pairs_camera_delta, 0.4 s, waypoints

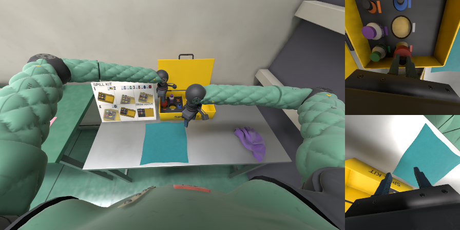R 99 37 664, 0 61 79, -67 59 -45, 60. L -68 -115 899, 0 61 79, -23 77 -60, 17. Base. Head -5 52. Camera 750, 0 -61 -79

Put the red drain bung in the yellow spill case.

R: position x=+0 y=+0 z=+0 | L: position x=+1 y=+3 z=+4 grip=-7 | base forward=+0 left=+0 turn_left=+0.0
